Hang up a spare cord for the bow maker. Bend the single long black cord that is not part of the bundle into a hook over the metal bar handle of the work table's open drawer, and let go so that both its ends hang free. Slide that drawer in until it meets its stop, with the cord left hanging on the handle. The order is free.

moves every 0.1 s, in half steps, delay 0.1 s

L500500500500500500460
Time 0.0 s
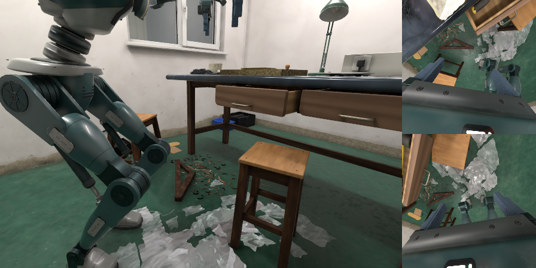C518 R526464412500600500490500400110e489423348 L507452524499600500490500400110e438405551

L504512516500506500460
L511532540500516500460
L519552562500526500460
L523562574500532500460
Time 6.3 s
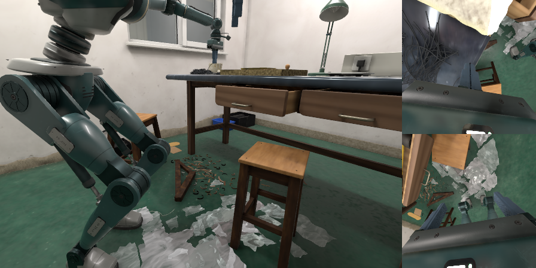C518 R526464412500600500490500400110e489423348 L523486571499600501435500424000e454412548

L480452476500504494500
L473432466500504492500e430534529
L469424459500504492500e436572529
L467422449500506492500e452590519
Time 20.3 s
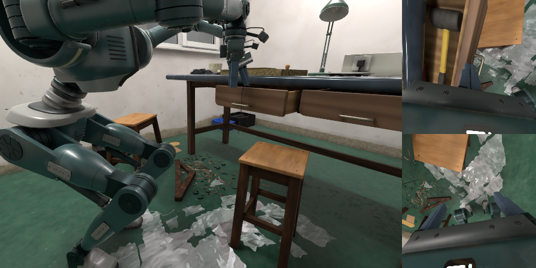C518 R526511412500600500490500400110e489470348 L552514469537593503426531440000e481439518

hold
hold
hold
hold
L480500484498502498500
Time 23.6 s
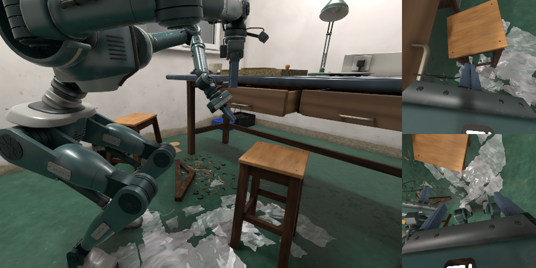C518 R526511412500600500490500400110e489470348 L536553456559577476427537442000e489454517

hold
hold
hold
hold
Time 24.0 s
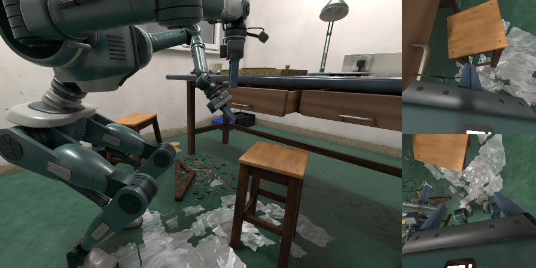C518 R526511412500600500490500400110e489470348 L536553456559577476427537442000e489454517

hold
hold
hold
hold
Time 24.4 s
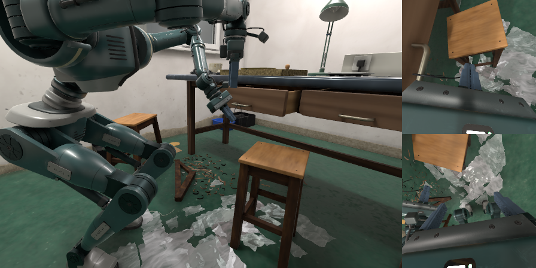C518 R526511412500600500490500400110e489470348 L536553456559577476427537442000e489454517

hold
hold
hold
hold
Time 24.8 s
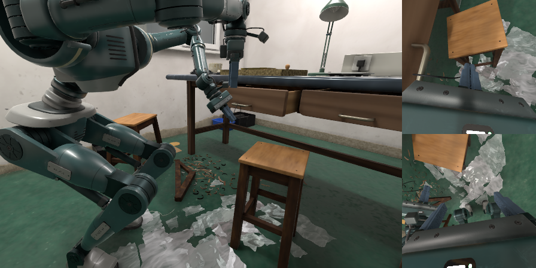C518 R526511412500600500490500400110e489470348 L536553456559577476427537442000e489454517

hold
hold
hold
hold
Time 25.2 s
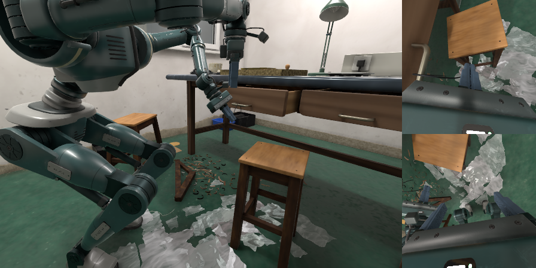C518 R526511412500600500490500400110e489470348 L536553456559577476427537442000e489454517

hold
hold
hold
hold
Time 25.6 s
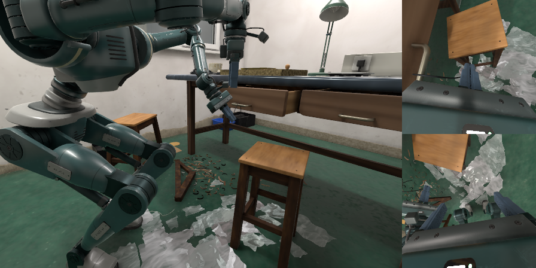C518 R526511412500600500490500400110e489470348 L536553456559577476427537442000e489454517

hold
hold
hold
hold
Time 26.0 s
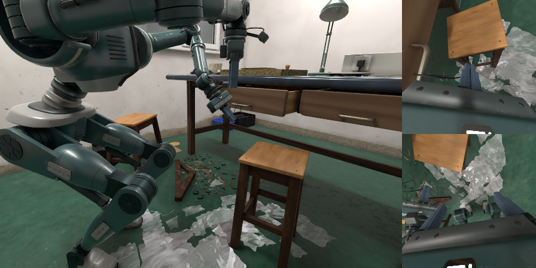C518 R526511412500600500490500400110e489470348 L536553456559577476427537442000e489454517

hold
hold
hold
hold
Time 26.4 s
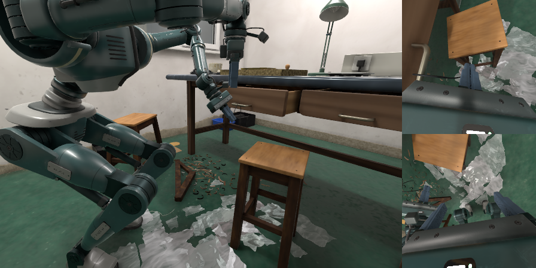C518 R526511412500600500490500400110e489470348 L536553456559577476427537442000e489454517

hold
hold
hold
L500500500500500500524
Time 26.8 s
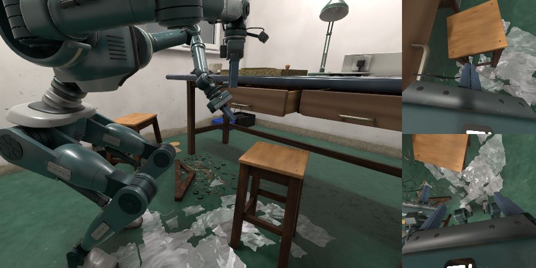C518 R526511412500600500490500400110e489470348 L536553456559577476427537442000e489454517

hold
hold
hold
hold
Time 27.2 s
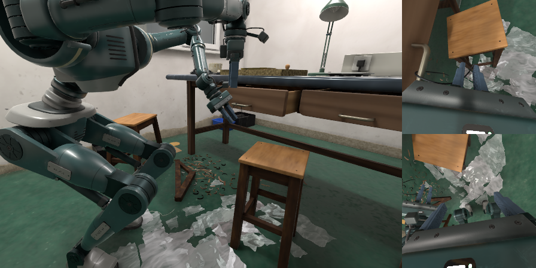C518 R526511412500600500490500400110e489470348 L536553456559577476427537442023e489454517

hold
L496496502
L480478506504498498500
L464460517510496494500
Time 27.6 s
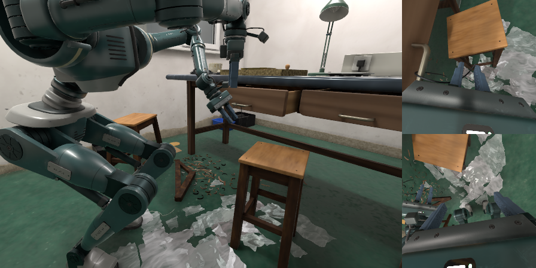C518 R526512412499600500490500400110e489470348 L536553456559577476427537442024e488454518

L457450543514496490500
L459450569518496490500
L465452583518494490500e441456543
L469456589520494488500e435462545
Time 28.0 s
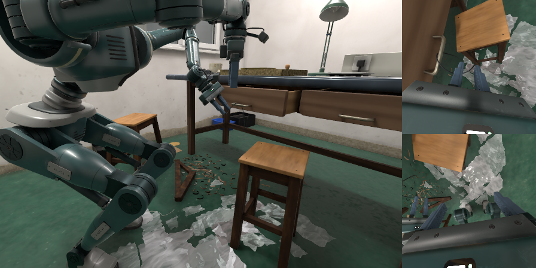C518 R526512412499600500490500400110e489470348 L527543465564575485431547445024e481446523

L474458592520494488500e429468547
L485462588520494490500e431472539
L513474574518496490500e458480519
L537486559514496492500
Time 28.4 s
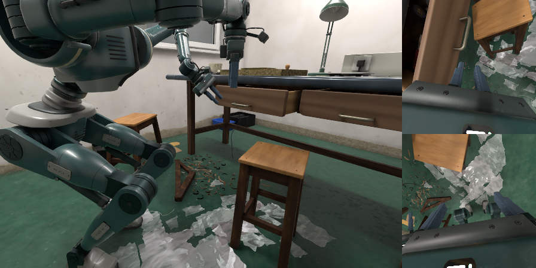C518 R526511412499600500490500400110e489470348 L522533484571571498438560450024e466438533

L547494547510496494500
L543498537
L541500535
L549500541
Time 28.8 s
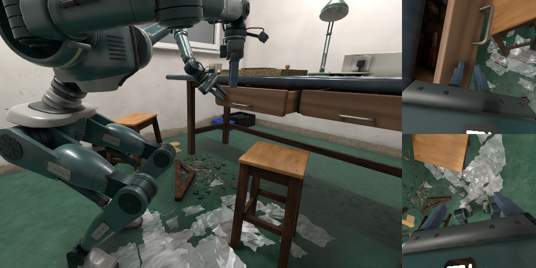C518 R526511412500600500490500400110e489470348 L529531494573568504441566454023e463437534

L555500545
L551500543
L551500543502498498500
L549500541
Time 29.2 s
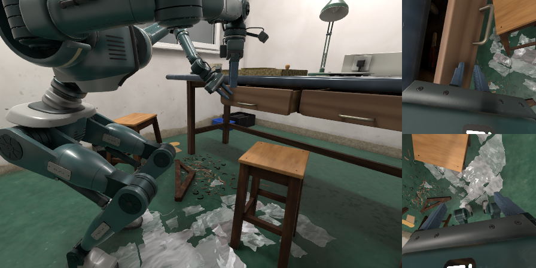C518 R526511412500600500490500400110e489470348 L538531501573568503441566454023e463437534

L543500535
L536500529
L524500520
hold
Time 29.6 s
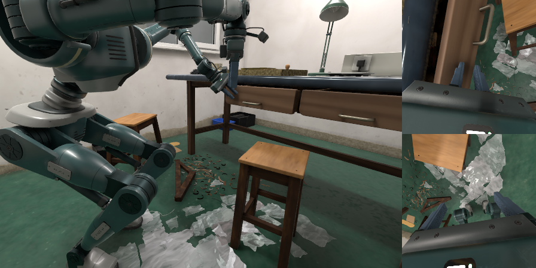C518 R526511412500600500490500400110e489470348 L546531507573568504441566454023e464438534

hold
hold
L514500510
L516500514
L518500516
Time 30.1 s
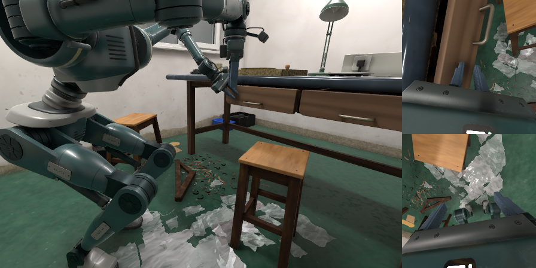C518 R526511412500600500490500400110e489470348 L547531508573568504441566454023e464438534

L520500516
L520500516
L518500514
L518500514
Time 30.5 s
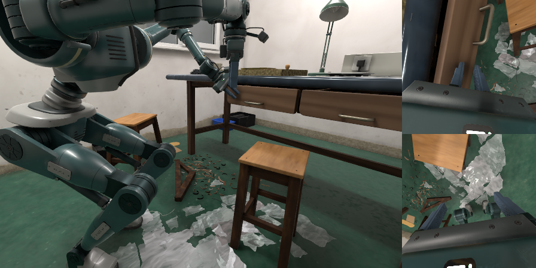C518 R526511412500600500490500400110e489470348 L548531509573568504441566454023e465438534

L518500516
L522500518
L502502500500500500500
L500502502502498498500
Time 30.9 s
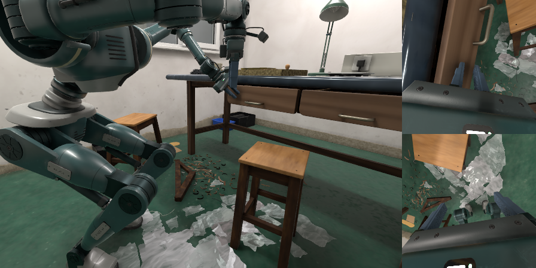C518 R526511412500600500490500400110e489470348 L549531510573568503441566454021e465438534

L502500502
hold
L502500502
hold
L502500502500498500540
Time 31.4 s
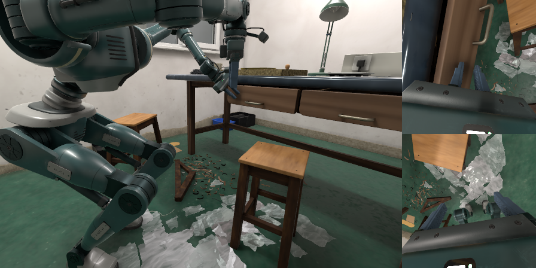C518 R526511412500600500490500400110e489470348 L549532509574568504441567454024e465438534

L490494494500498500540
L474484480502498498540
L461474467502500498540
L453478461500500500540
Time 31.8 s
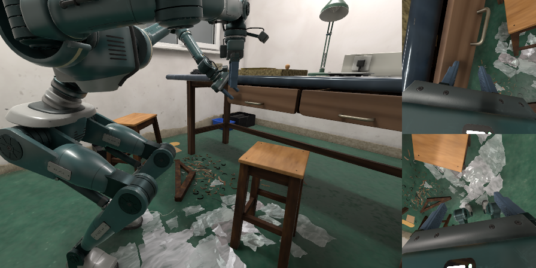C518 R526511412500600500490500400110e489470348 L545529506574567505442567454050e464437534

L453478461500500500540
L455478461500500500540
L461480467498500500537
L470486476
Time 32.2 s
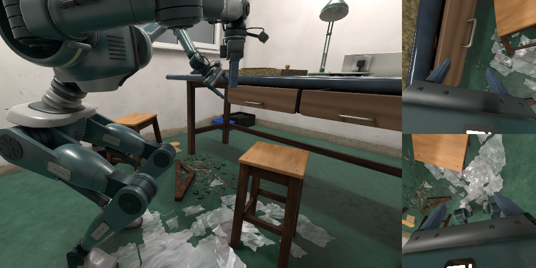C518 R526511412499600500490500400110e489470348 L535524498574567505442567454086e460432533

L482492486
hold
L498500498
hold
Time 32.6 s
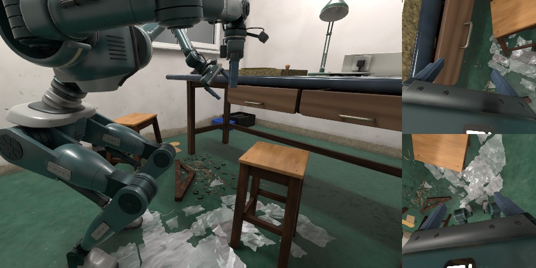C518 R526511412499600500490500400110e489470348 L531523496574567505442567453109e458430532

L500500500500500502460
L512502494500500500460
L528506488502500500460e526514494
L536510485502498500460e534524497
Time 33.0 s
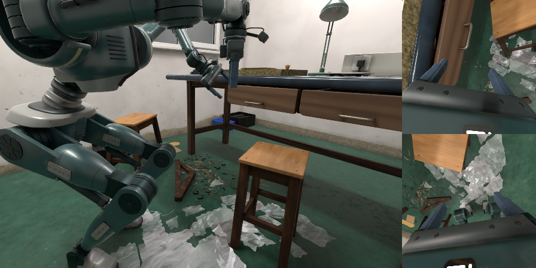C518 R526511412500600500490500400110e489470348 L533523495574567505442567454091e459430532

L538508483500498500460e534520493
L538508483500500500460e532518491
L538508483500500500460e530522493
L538508485500500500467e528520490
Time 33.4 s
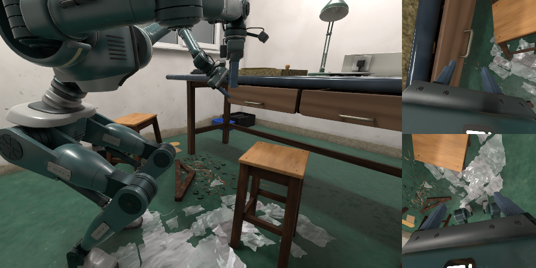C518 R526511412500600500490500400110e489470348 L542525491574567506442567454055e466435530

L536508485e528518488
L536512487e528524492
L536516491500498500500e528526490
L536522495e528522486
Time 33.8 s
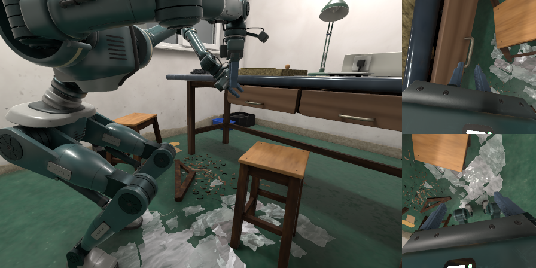C518 R526511412500600500490500400110e489470348 L550528488574568506442567454026e473439528

L534524497e526520486
L530524500e522518488
L526524502e520516488
L518516502
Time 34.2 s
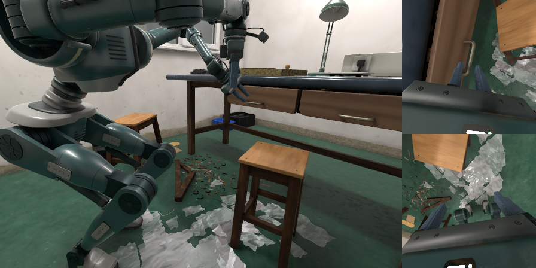C518 R526511412500600500490500400110e489470348 L557533487573568506442567453026e479444525

hold
L500500500
hold
L500500500
L504504500
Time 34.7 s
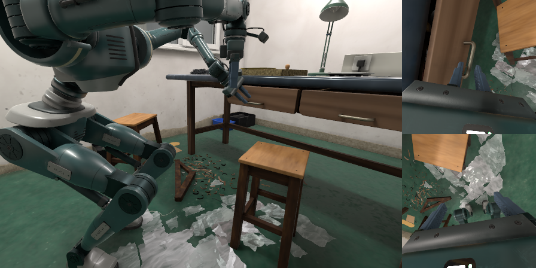C518 R526512412500600500490500400110e489470348 L559534487573568506442567453026e480445524

L510508500
L514512500
L516514500
L516514502
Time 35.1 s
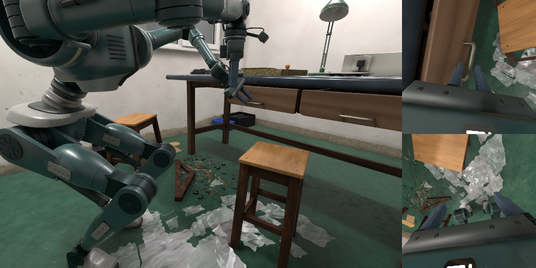C518 R526511412500600500490500400110e489470348 L561536488573568506442567453026e482446523

L514514502
L512510502
L508508500
L506506500
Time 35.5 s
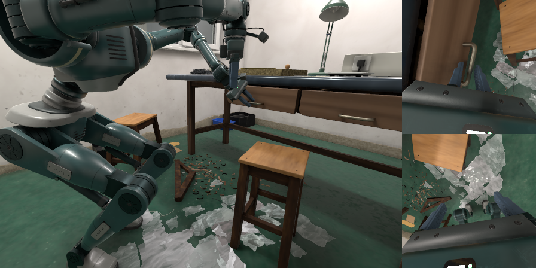C518 R526511412500600500490500400110e489470348 L564539488573568506442567453026e484449521

hold
hold
L500500500500500500474
hold
hold
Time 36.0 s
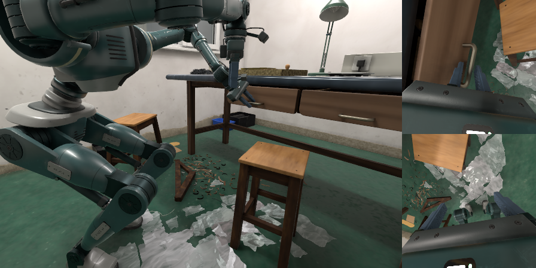C518 R526511412500600500490500400110e489470348 L565540488573568506442567453025e485449521

hold
L502498502500500498500
hold
hold
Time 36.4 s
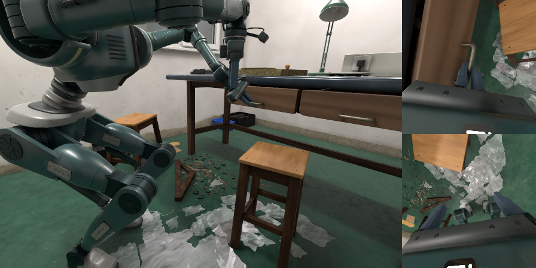C518 R526511412500600500490500400110e489470348 L564540488573568506442567453010e485450521

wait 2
L500498500
L496498496
L488498490
L480498482
L466498473
L459498465
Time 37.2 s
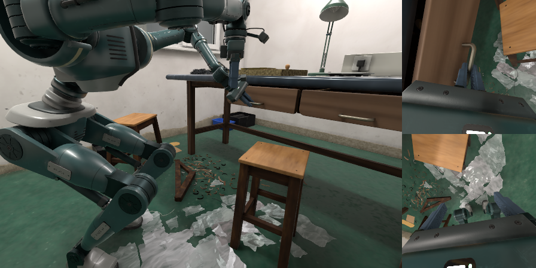C518 R526512412499600500490500400110e489470348 L564540487574567507443568453010e485450521

L457498463
L455498461
L453498459
L453498459
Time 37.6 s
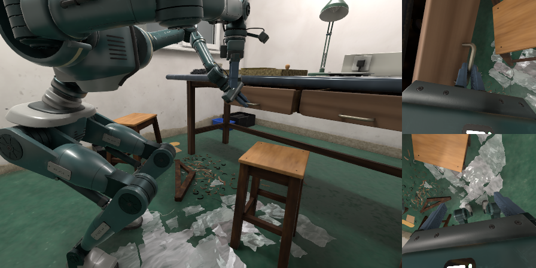C518 R526512412499600500490500400110e489470348 L557540482574566507444568453010e485449521

L455498461
L459500463
L465500467
L470500474
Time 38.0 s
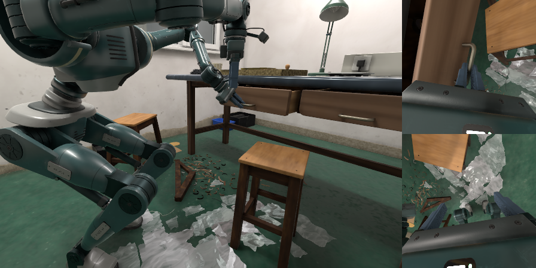C518 R526512412499600500490500400110e489470348 L549540476574566507444568453010e485449520

L478500480
hold
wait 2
L486500486
L482500482
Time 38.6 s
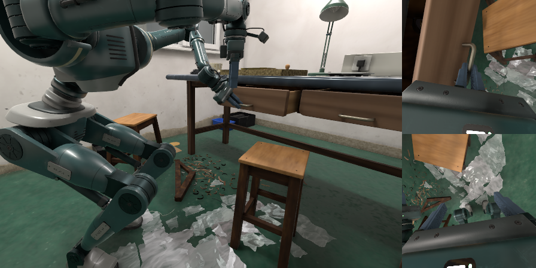C518 R526512412499600500490500400110e489470348 L547540474574567508444568453010e486449519

L478500480
L478500480
L480500480
L480500482
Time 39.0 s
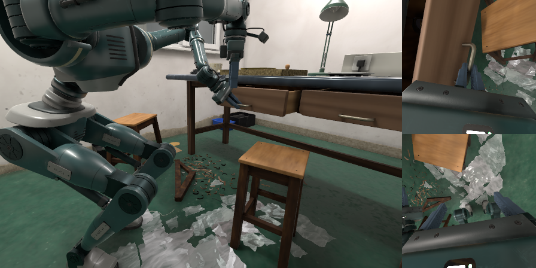C518 R526512412499600500490500400110e489470348 L545540472574567508444568453010e486449518

L480500480
L480500480
L480500480
L480500480
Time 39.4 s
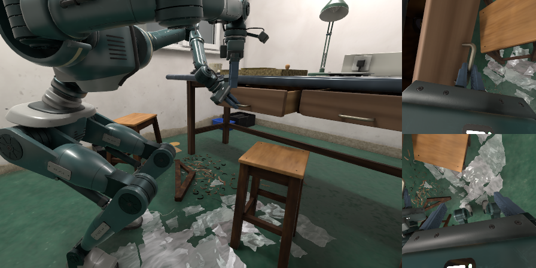C518 R526512412499600500490500400110e489470348 L543540471574566508444568453010e487449517

L480500480
L480500480e502506500
L480500482e500512508
L480500482e500514510
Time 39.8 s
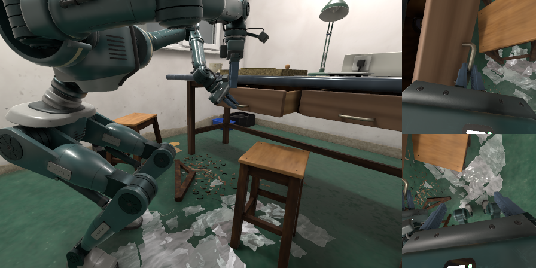C518 R526512412499600500490500400110e489470348 L541540469574566508444568454010e487450517

L480500482
L480500482
L480500480
L480500480
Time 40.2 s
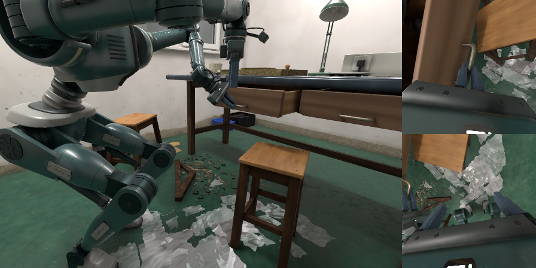C518 R526512412499600500490500400110e489470348 L539540468574567508444568454010e488451518

L480500480
L480500480
L480500480
L480500480
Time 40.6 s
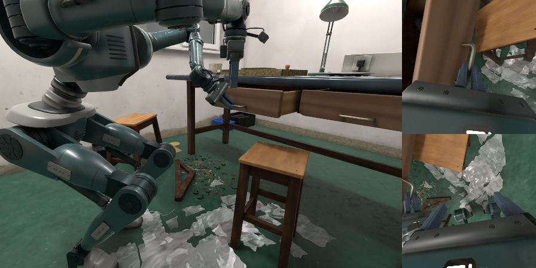C518 R526512412499600500490500400110e489470348 L537540466574567508444568454010e488452517

L480500480
L480500480
L480500480
L480500480
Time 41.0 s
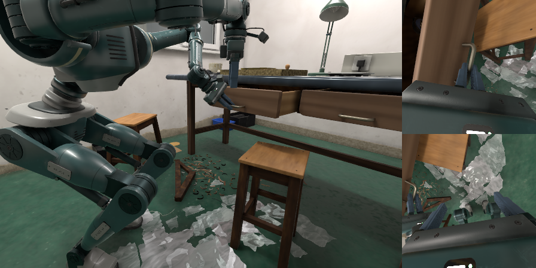C518 R526512412499600500490500400110e489470348 L535540465574567508444568454010e489452516

L480500480
L480500482
L480500482
L480500480
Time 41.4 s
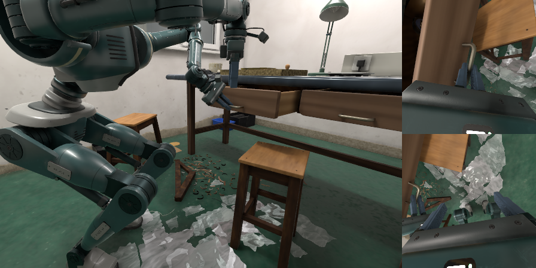C518 R526512412499600500490500400110e489470348 L533540463574567508444568454010e490452514

L482500482
hold
hold
L500500500500500500500
hold
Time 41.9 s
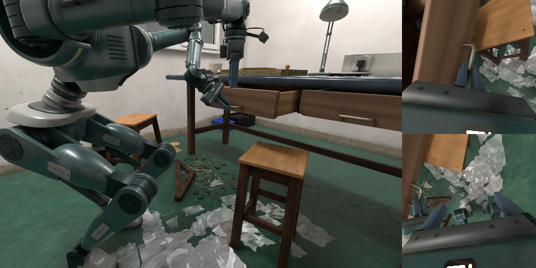C518 R526512412499600500490500400110e489470348 L532540462574567508444568454010e490452513

hold
hold
hold
L500500500500500500514
hold
